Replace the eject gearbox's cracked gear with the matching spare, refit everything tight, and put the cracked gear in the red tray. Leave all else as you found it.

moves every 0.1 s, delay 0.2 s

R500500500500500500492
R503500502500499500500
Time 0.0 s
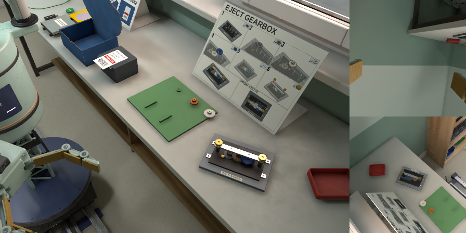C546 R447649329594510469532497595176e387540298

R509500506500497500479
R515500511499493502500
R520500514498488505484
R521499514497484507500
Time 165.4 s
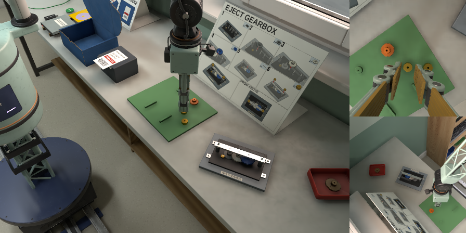C546 R507673435500600500493500400030e462479438

R500509500
R500510500
R500509500
R500509500
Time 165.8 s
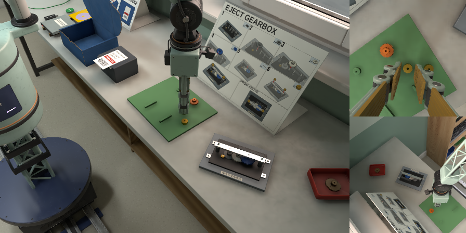C546 R507676435500600500493500400030e464482438

R500506500
R500505500
R500503500
hold
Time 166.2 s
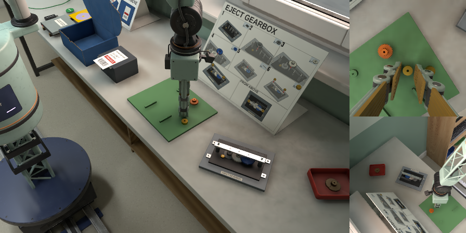C546 R507679435500600500493500400029e466484438

hold
R500500500500499500485
hold
R500500500500500500500
hold
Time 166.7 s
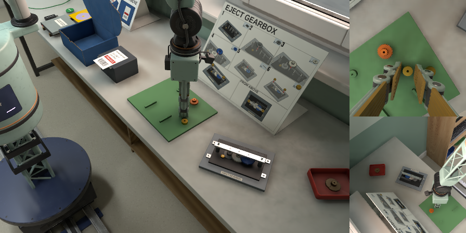C546 R507680435500600500494500400025e466485438

hold
R500500500500500500493
R500500500500500500504
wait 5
R500494500
R500487500
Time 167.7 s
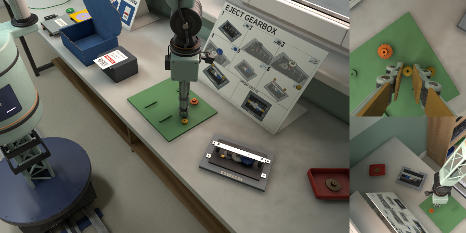C546 R507680435500600500493500400021e466485438

R500478499500496498500
R501474498500492496500
R502470495499487492500
R505470492497484488500
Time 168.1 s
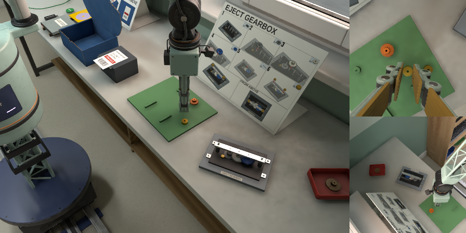C546 R507671435504600500499500400021e460477438

R508474487496487485500
R512481484496490483500
R516489481495489483500
R518493478492486483500
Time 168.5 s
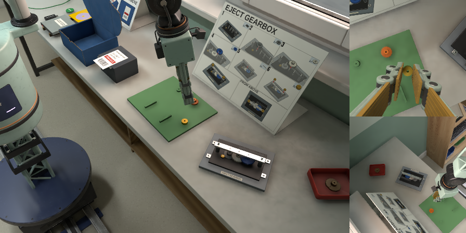C546 R511660430525597498519493402021e451467436

R518498478488482485500
R516501481485477487500
R516502482482474489500
R516502480480472492500
